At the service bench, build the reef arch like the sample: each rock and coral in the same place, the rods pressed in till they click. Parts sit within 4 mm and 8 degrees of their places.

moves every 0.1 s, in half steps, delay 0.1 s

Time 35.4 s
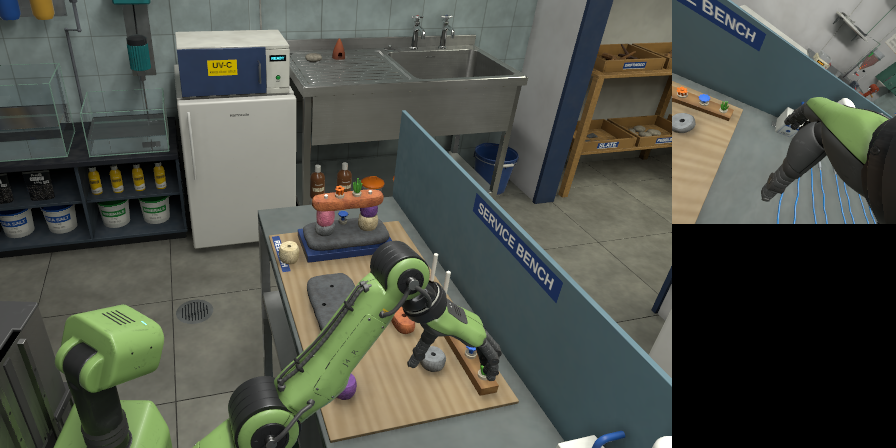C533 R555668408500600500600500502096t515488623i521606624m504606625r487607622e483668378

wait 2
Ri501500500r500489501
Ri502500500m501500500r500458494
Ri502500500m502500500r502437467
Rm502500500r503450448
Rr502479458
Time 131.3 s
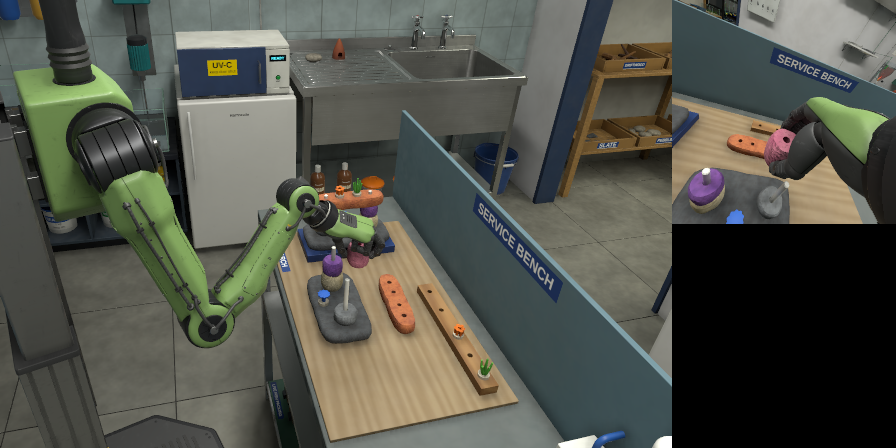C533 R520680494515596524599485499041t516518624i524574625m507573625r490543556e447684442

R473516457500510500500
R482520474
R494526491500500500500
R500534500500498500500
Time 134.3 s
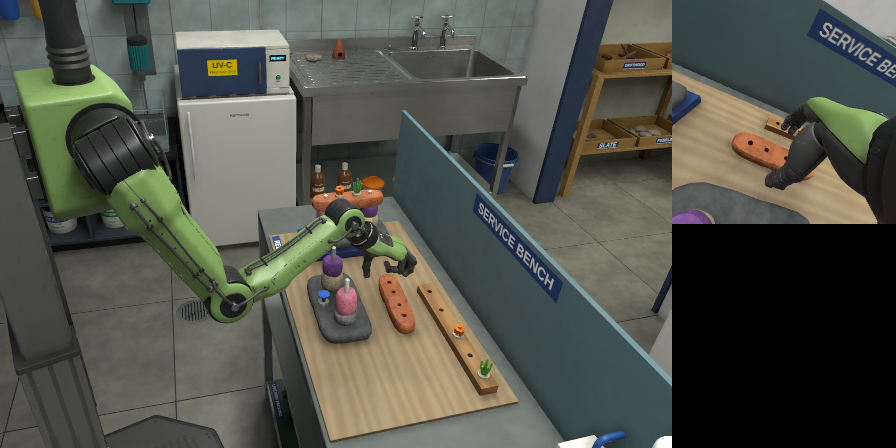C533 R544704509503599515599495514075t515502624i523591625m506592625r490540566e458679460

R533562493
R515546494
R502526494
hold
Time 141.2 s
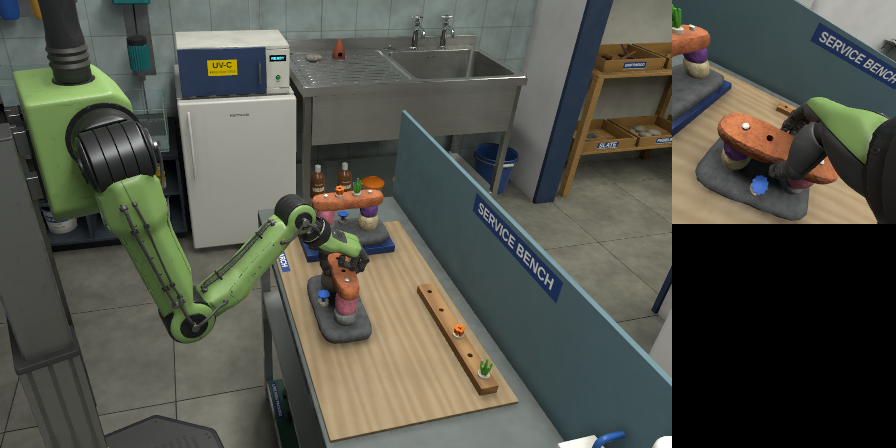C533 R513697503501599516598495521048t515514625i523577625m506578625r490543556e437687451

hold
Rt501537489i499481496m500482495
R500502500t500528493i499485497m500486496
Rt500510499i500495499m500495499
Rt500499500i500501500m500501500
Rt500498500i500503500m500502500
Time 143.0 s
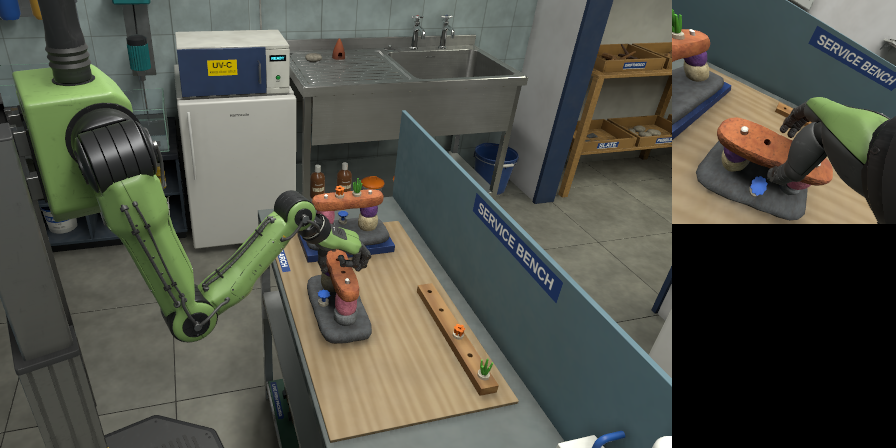C533 R513691503502599517598495519061t515509625i523584625m506585625r490540566e440686453

R546448470496518499500
R565476454496524499500
R580506445494526498500
R585520441494524498500
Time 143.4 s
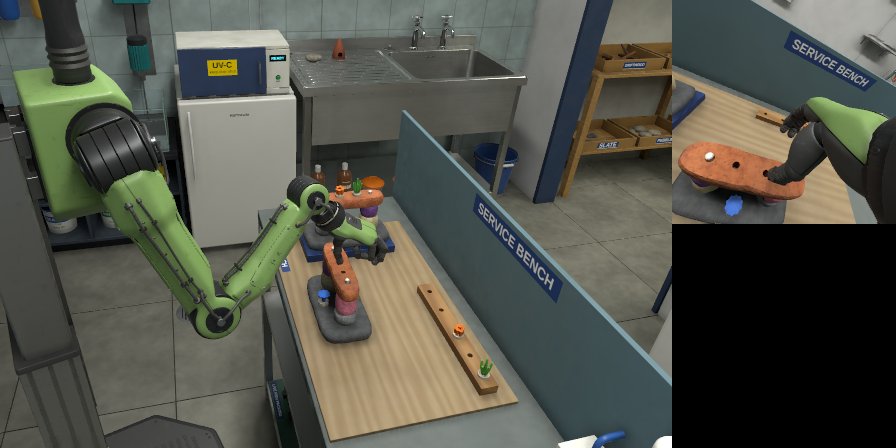C533 R526685494505599513600495504061t515509625i523585625m506585625r490540566e453682448

R584522439492524497500
R584522439492522497500
R584522439492520497500
R586522440491516498500
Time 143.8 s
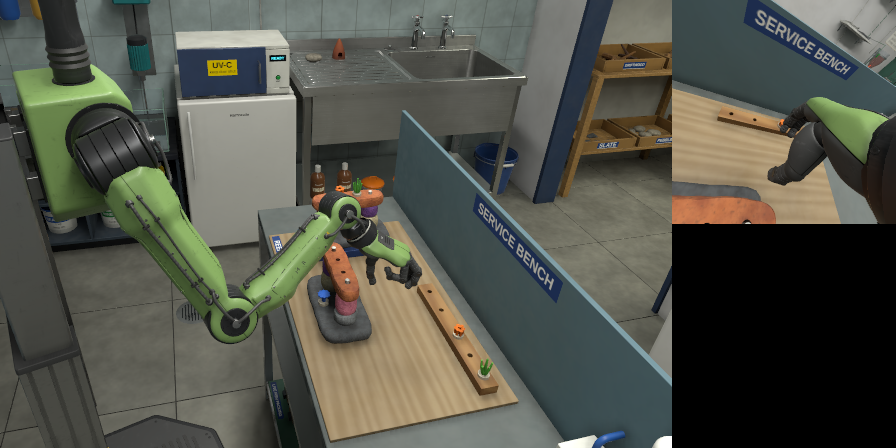C533 R544690482508599507599493489061t515509625i523585625m506585625r490540566e462676441

R586522440491514498500
R586522440492512497500
R584522439494510498500
R584522439493508500500
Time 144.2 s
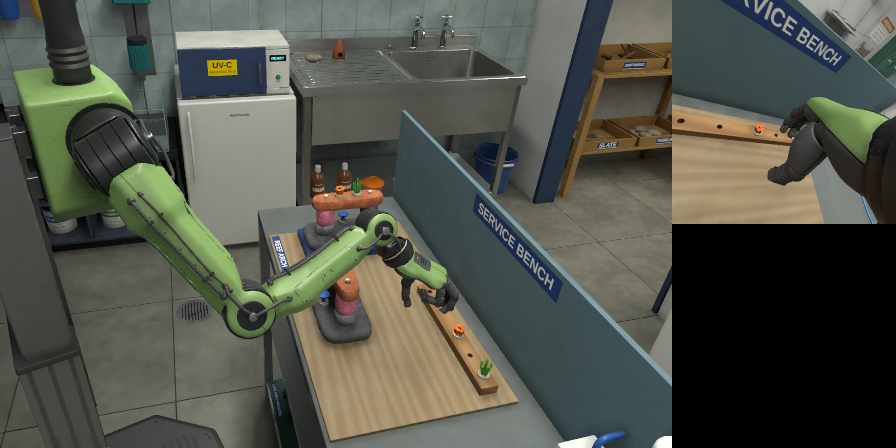C533 R562695469508600501598492480061t515509625i523585625m506585625r490540566e471670439

R584520439493506500500
R583520440492502497500
R582520442492498497500
R572520449493496500500
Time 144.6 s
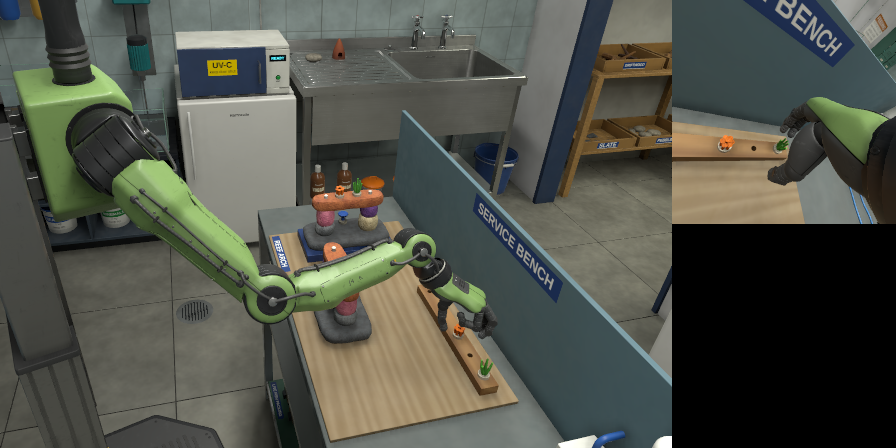C533 R579699457509600495597491478061t515509625i523585625m506585625r490540566e481661441

R560518458494496498500
R539518472497496498500
R519520485498496499500
R505514494
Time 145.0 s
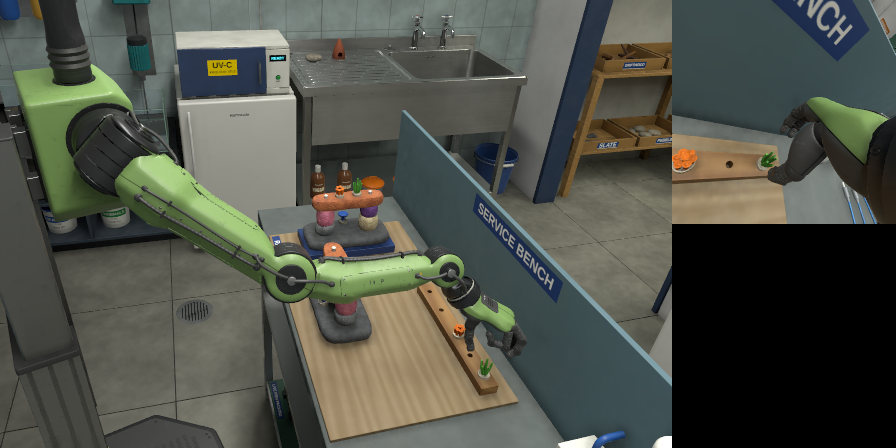C533 R588703450509599493598490480061t515509625i523585625m506585625r490540566e487654444

hold
hold
hold
hold
R497518500500498500500t500505500i500495500m500495500
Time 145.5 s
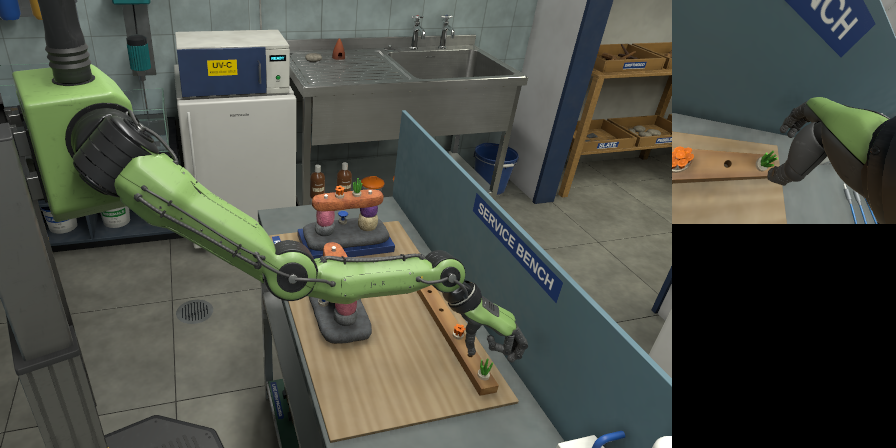C533 R589704450509599493598490481061t515509625i523585625m506585625r490540566e488653444

R496536499500496500500
R497550500500494500500i500495500m500495500
R500550500500494500500t500504500i500495500m500495500
R499542502500494500500t500504500i500495500m500495500
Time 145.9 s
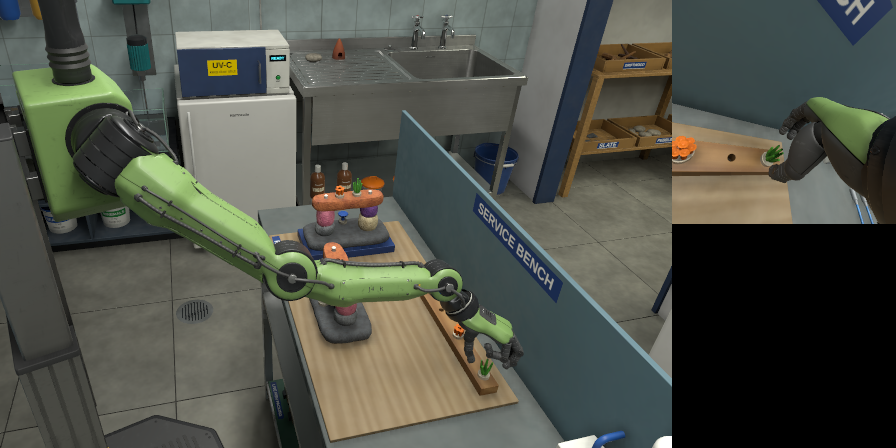C533 R588712450509599493598490484051t515514625i523579625m506579625r490540566e488652446

R499528502t500504500i500495500m500495500
R500512500t500504500i500495500m500495500
Rt500504500i500495500m500495500
Rt500504500i500495500m500495500
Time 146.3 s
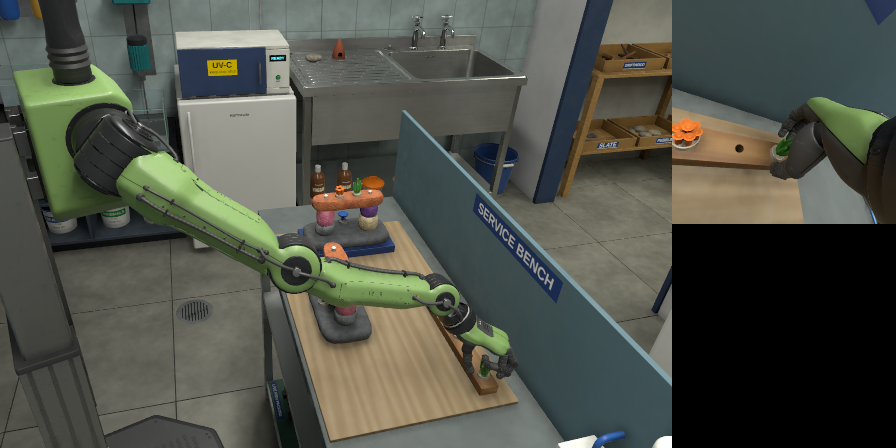C533 R588717450509599493599490486039t515519625i523573625m506573625r490540566e489651448

Rt500505500i500495500m500495500
Rt500505500i500495500m500495500
Rt500505500i500495500m500495500
Rt500505500i500495500m500495500
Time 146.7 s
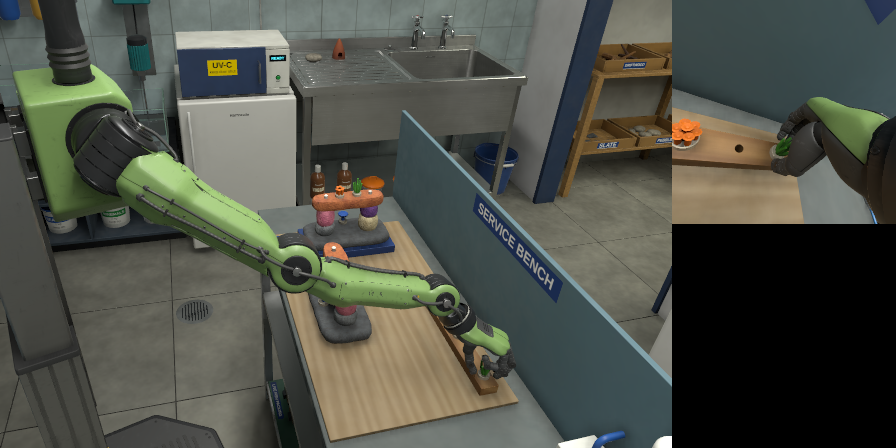C533 R588717450509599493598490486027t515524625i523566625m506566625r490540566e489651447

Rt500505500i500495500m500495500
Rt500505500i500495500m500495500
Rt500505500i500495500m500495500
Rt500503500i500495500m500495500
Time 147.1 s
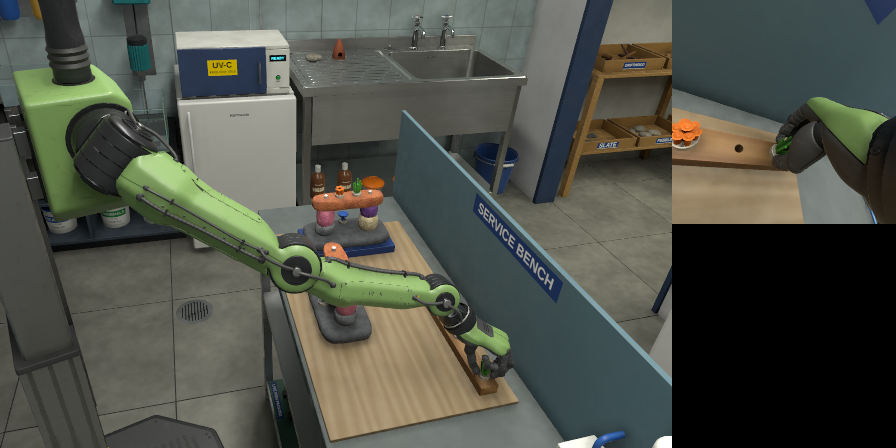C533 R588717450509599493598490486017t515529625i523561626m506561625r490540566e489651447

Rt500500499i500495500m500495500
Ri500494500m500500499
Ri500494499
Rt500507499i500498499m500497499
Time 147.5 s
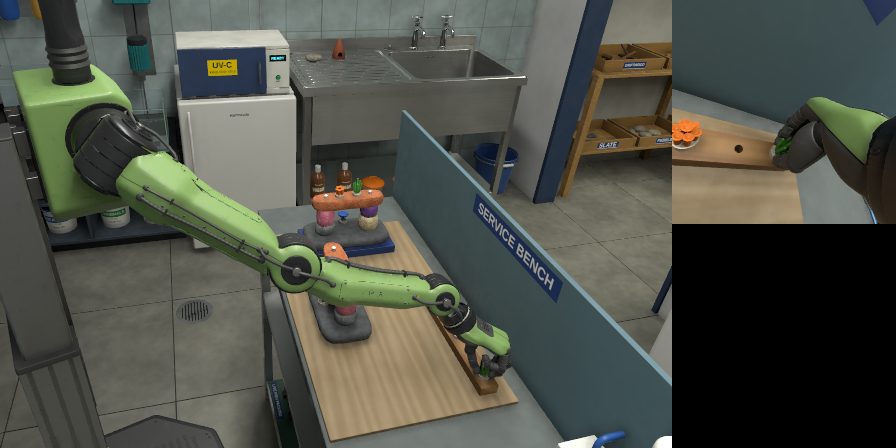C533 R588717450510599493598490486012t515529624i524555626m506557625r490540566e489651447

Rt501510498i499498498m500495499r500500498
Rt501510498i499498498m500495499r500500497
R500498500t501509498i499496498r500500497
R499484502500502500500t501510497i499495498m500496498r500500497
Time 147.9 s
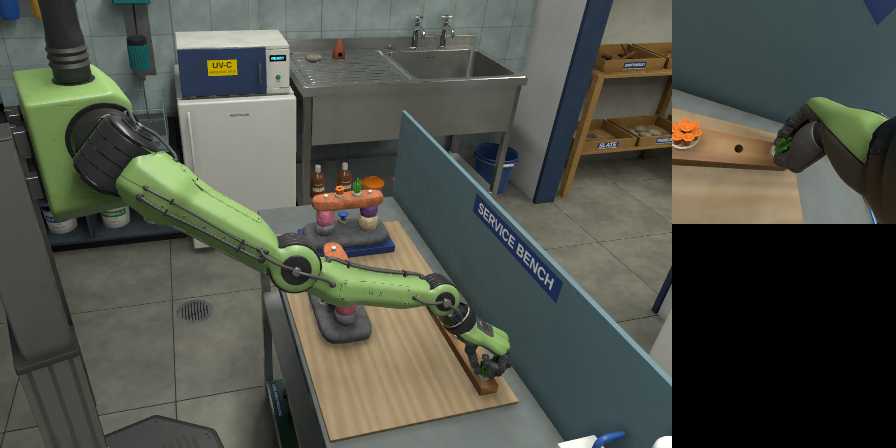C533 R588717450509599493598490486008t515532624i524555625m506555625r490540564e489651447

R500468500500504500500t501511497i498494498m500495498r500500497
R500452500500506500500r500500497
R498444503500506500500r500501497
R479452517500504500500r500501497
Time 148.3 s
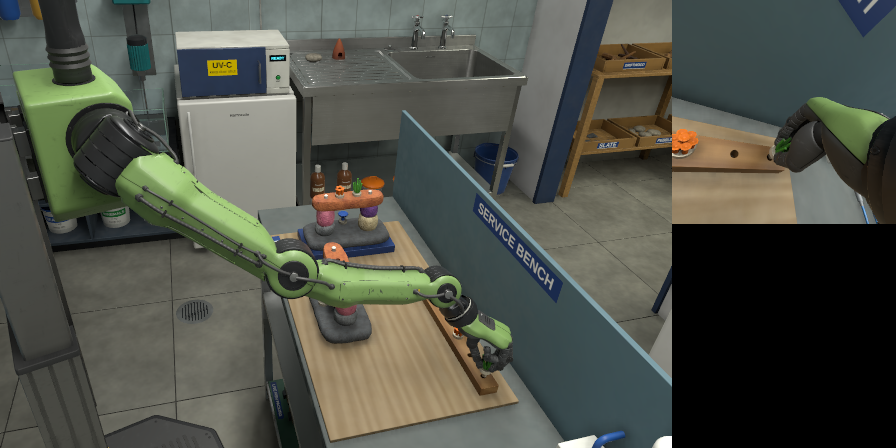C533 R588709450509599493598490483007t515533624i523555625m506555625r490540560e487654445

R459466531
R439472547500496500500t501512497i499493498m499494498r500501498
R429470557500492500500t501514496i499493497m499494497
R422468563500490500500t501515495i499492497m499493496
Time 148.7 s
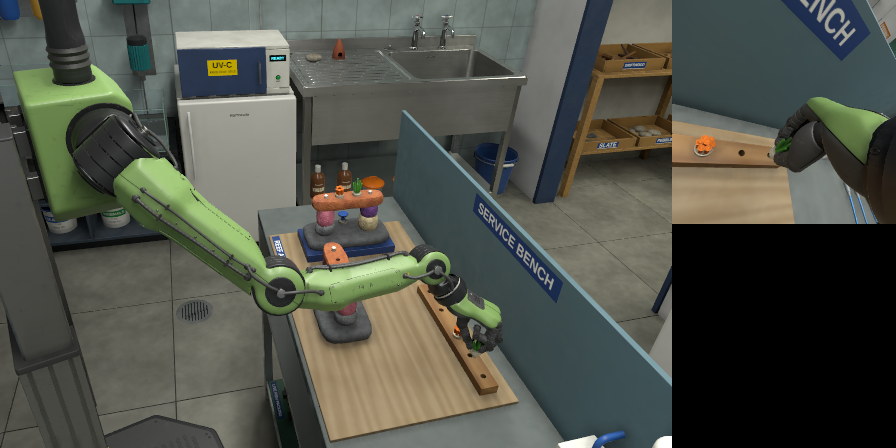C533 R579702457510599493598489483007t515533624i523554625m506555625r490542557e478663440

R416468567500486500500t501516495r500501499
R415468569500484500500
R415468571502480501500
R415468571500478503500
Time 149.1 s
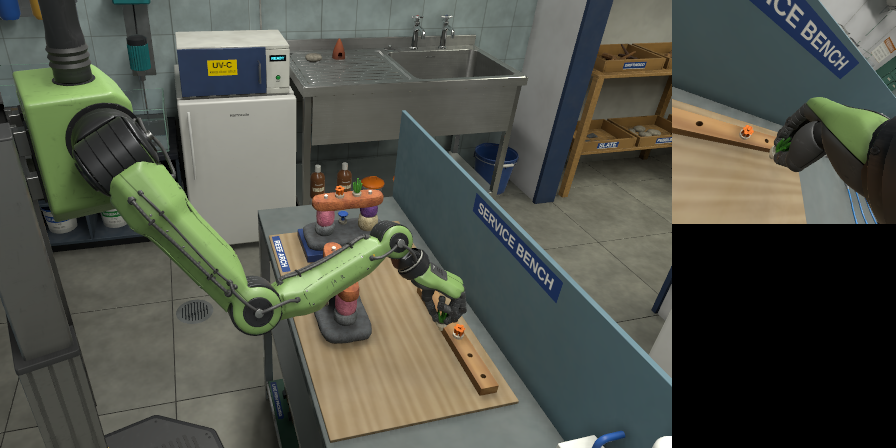C533 R561695470511599494599489493006t515533624i524554625m505554624r490543556e469672439

R415468571499476502500
R415468571500474500500
R415468571500472500500
R414466570499470502500
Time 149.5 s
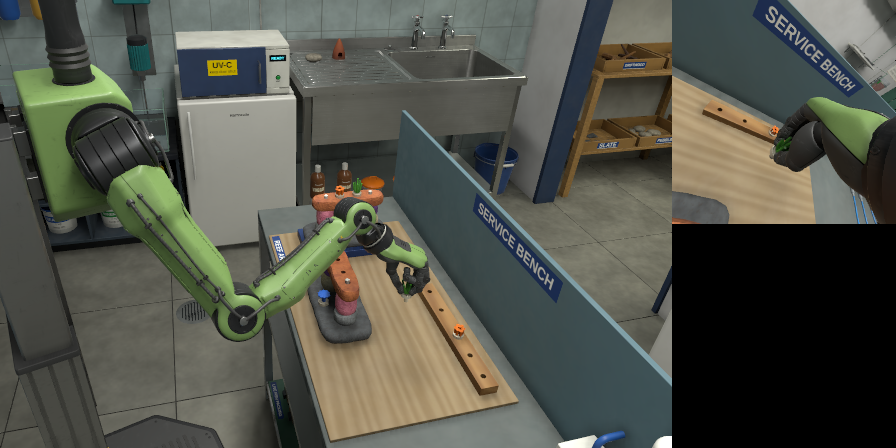C533 R543688484512599496599489511006t515534624i524554625m505554624r490543556e461678444

R415466571499468502500
R414468573500466500500
R415468571500464500500
R419472567500464500500
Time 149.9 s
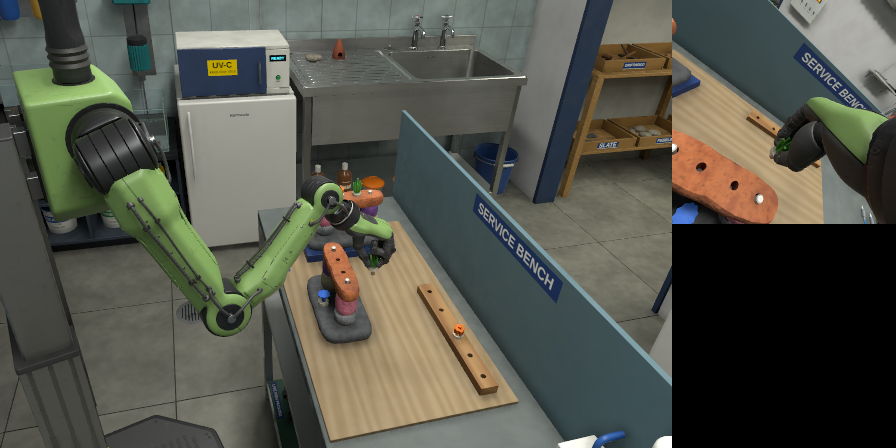C533 R526681498512599499593489534006t515534624i524554625m505554624r490543556e452682455

R427480560500466500500
R450504542500476503500
R475524523500488503500
R490524510500494500500
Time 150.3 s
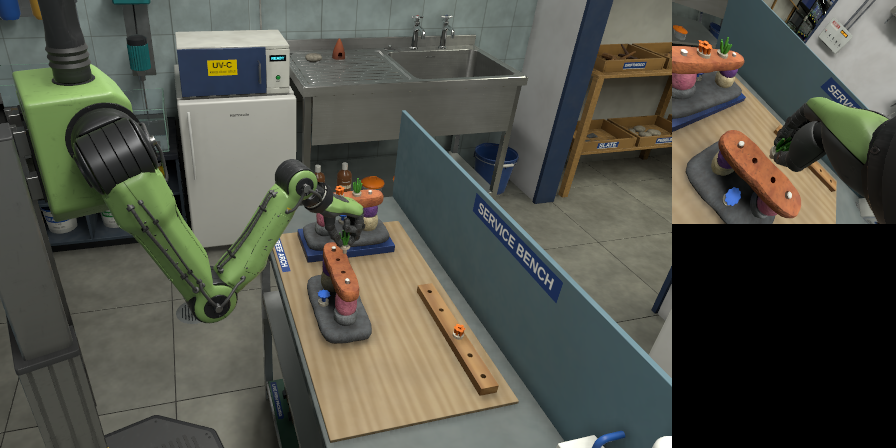C533 R513679508512599501585490552006t515534624i524554625m505554624r490543556e444684463

R498510503500498500500
hold
hold
hold
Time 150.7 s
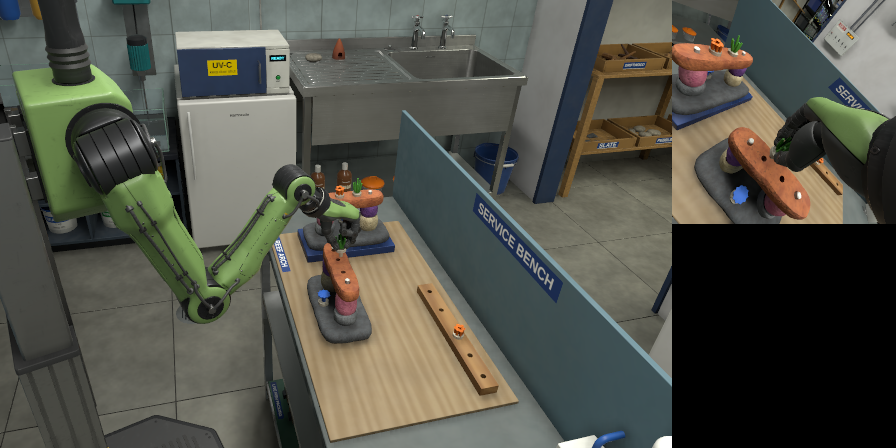C533 R512682508511599501584490554006t515534624i524554625m505554624r490543556e443685463

hold
hold
R495508504500498500500
R490516507500496500500
R492520507500496500500
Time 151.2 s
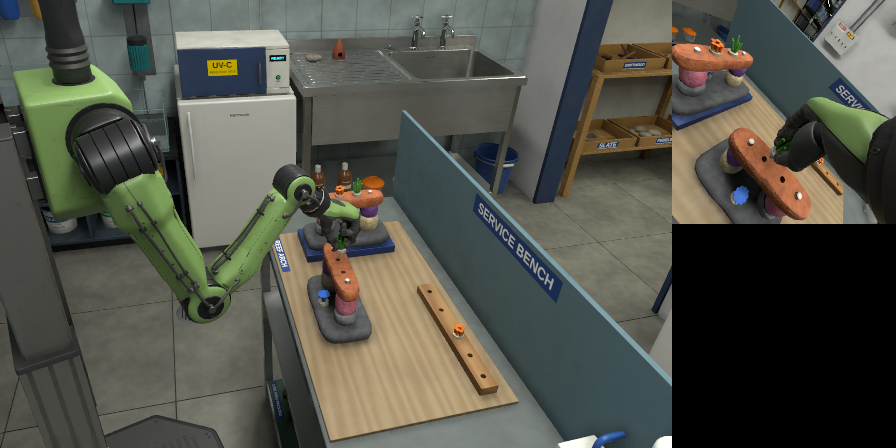C533 R512683509511599501583490554006t515534624i524554625m505554624r490543556e441685463

R500518503t500515495
R503516500
R503514500
R502514501
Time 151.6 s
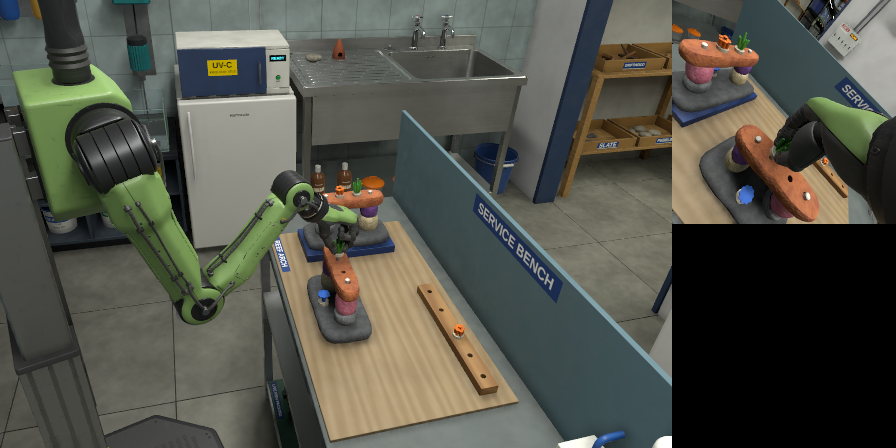C533 R511686510511599501583490555006t514534624i524554625m505555624r490543556e439686462

Rt500510497i498495498m501495498
hold
Rt500511497
Rt500511497
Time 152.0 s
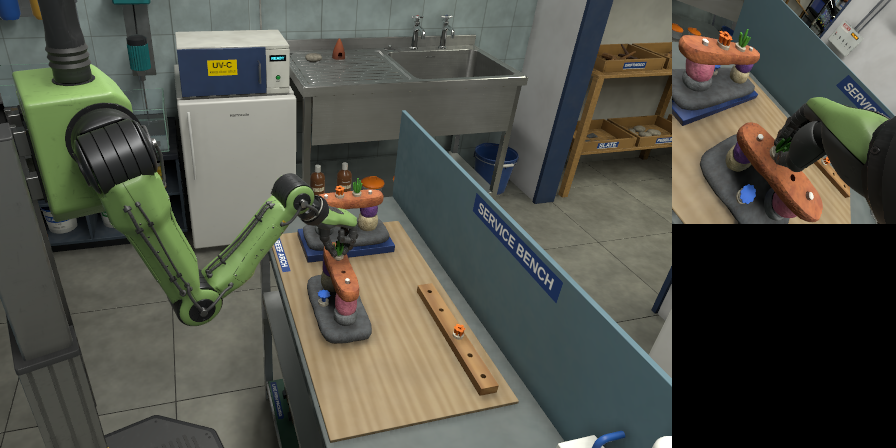C533 R511687510511599501583490555007t514533624i524554625m507555625r490543556e439686462

hold
R500502500t500508498i499496499m499496499
R500508500t500503499i500499499m500499499
R500516500t500499500i500501500m500501500
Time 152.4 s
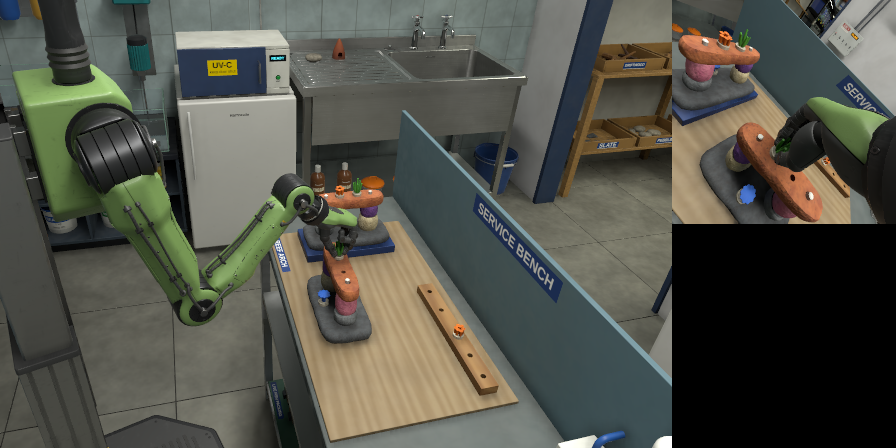C533 R511688510511599501583490555007t514533624i524554625m506555625r490543556e439686462

Rt500498500i500502500m501502500
Rt500497500i500503500m500503500
R500502500t500495500i500504500m500505500
R500498500t501487500i500515500m500516500r500498504
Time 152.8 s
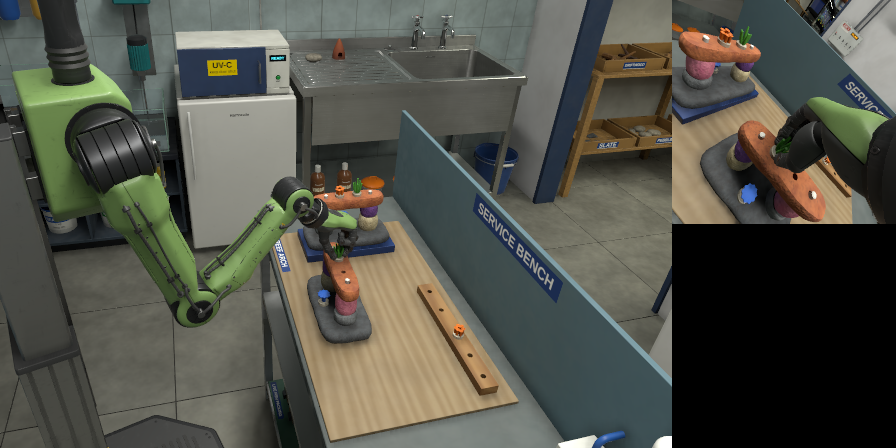C533 R511689510512599501583490555012t514530624i524557625m507557625r490543556e438686462

R500482500t502478500i500522500m500527500r500499505
R503462500t501486500m500519500r500499505
R515440494500506500500t500495500i500509500m500508500r500499506
R533432487500512500500t500502500m500499500
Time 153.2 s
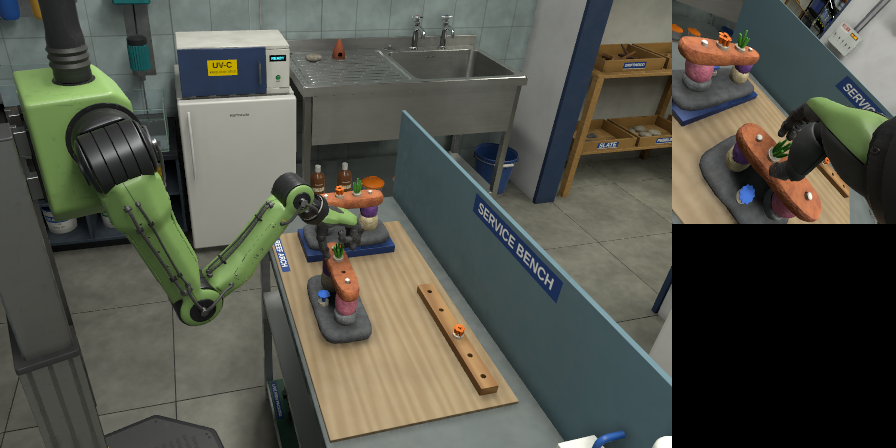C533 R512684509511599501583490555053t515512624i524578625m507581625r490541561e443685463

R561460473501522498500r500499504
R588498461501530498500
R600518455501532498500
R601522454501530498500
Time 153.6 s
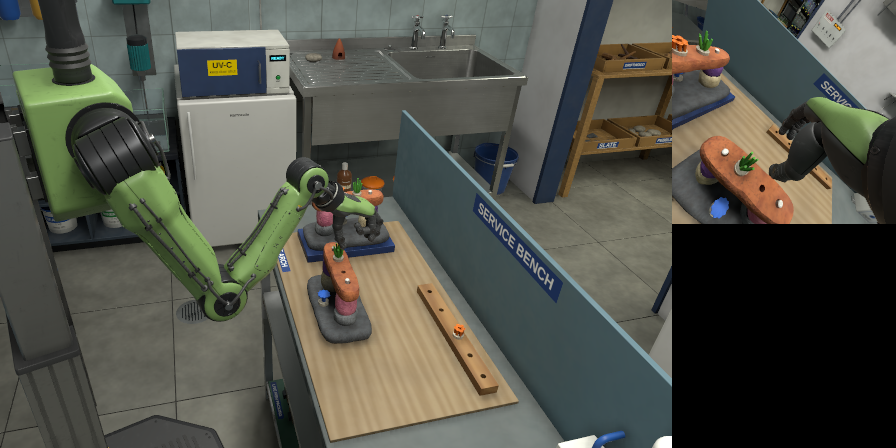C533 R526678503512599500591489540050t515514624i524579625m507580625r490540566e456680458

R601524454501528496500
R601524454501524496500
R601524454501522496500
R602524452501520496500
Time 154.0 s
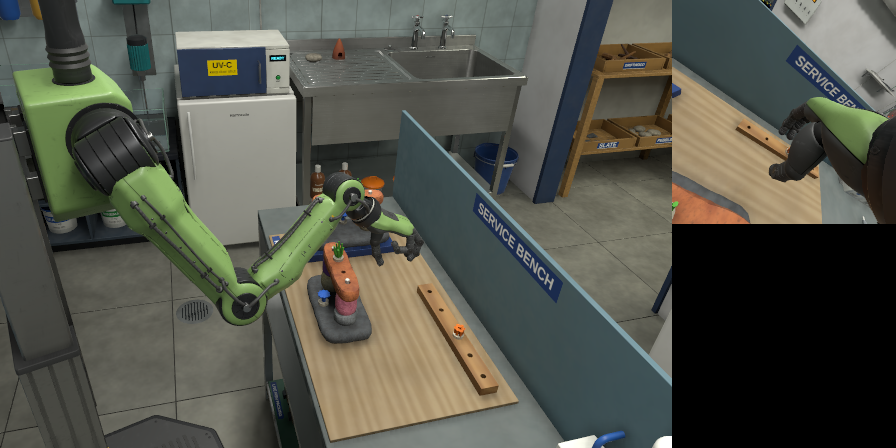C533 R547683494513599498597487521050t515514624i524579625m507580625r490540566e467674452

R602524452501518496500
R601526454500516497500
R594536456500512497500
R583554460501508496500
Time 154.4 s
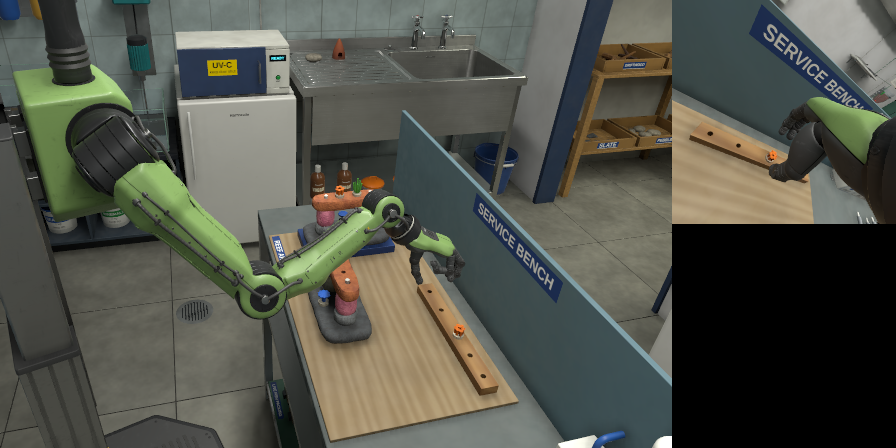C533 R568688484514599496599486509050t515514624i524579625m507580625r490540566e476666451

R561576469
R537588481500498497500
R516576492
R504556498500496500500
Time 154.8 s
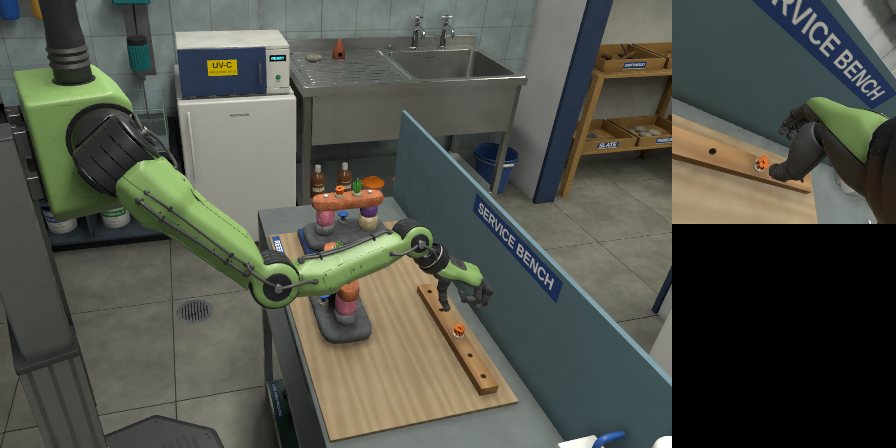C533 R580704479516599496599485507050t515514624i524579625m507580625r490540566e479664452

R500530500
hold
hold
hold
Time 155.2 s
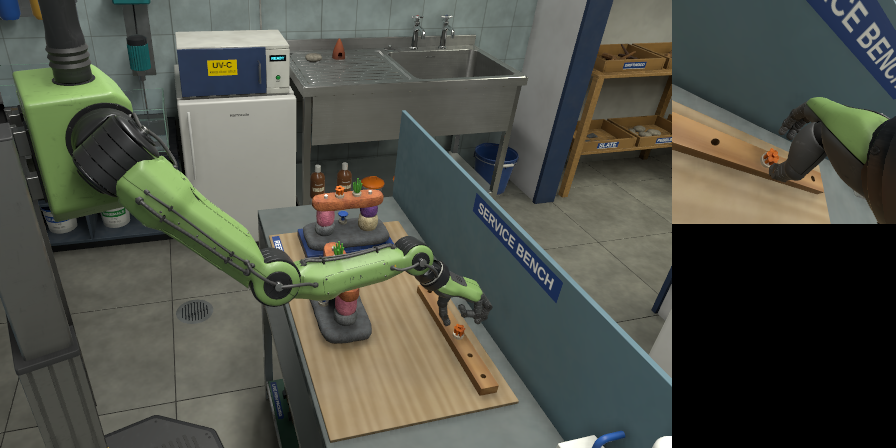C533 R580709479516599496598485508050t515514624i524579625m507580625r490540566e479664453

hold
R500518500500498500500t500508500i500492500m500492500
R500534500t500512500i500488500m500489500
R500538500500498500500t500511500i500488500m500489500
R503530500t500510500i500487500m500489500
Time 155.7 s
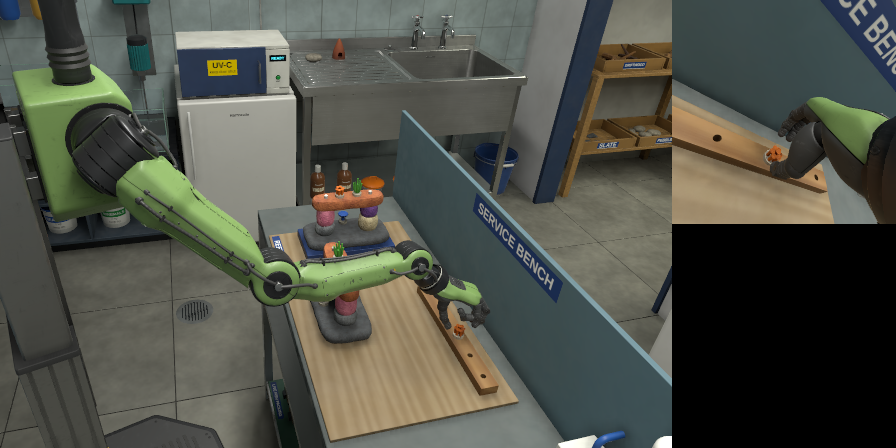C533 R580714479516599496598485509033t515523624i524570625m507571625r490540566e479664453

R503518500501498498500t500510500i500488500m500489500
Rt500510500i500494500m500490500
Rt500498500i499496500m500495500
R500500500t501503499i499497499m499500500
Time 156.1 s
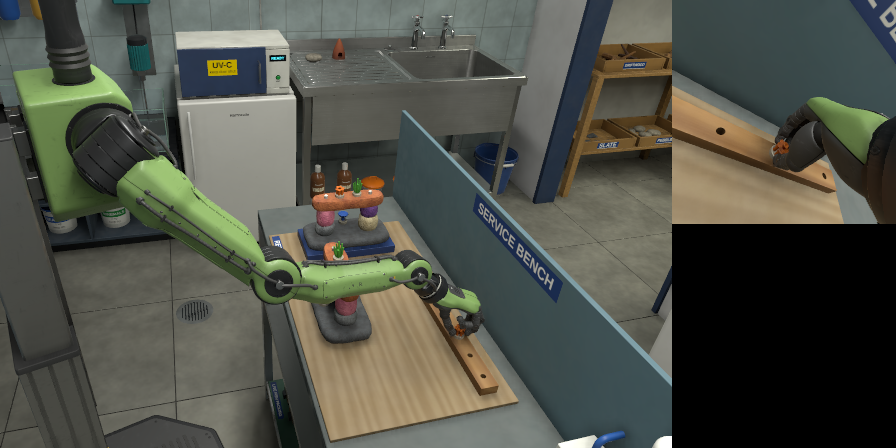C533 R580717479516599497598484510013t515531625i524559626m507559626r490540566e479663454

Rt501508497i499494498m499499498r500500498
Rt501511497m500499498r500500497
Rt501512497i499494498m500496498r500500497
R500498500500500500500t502512497r500500497
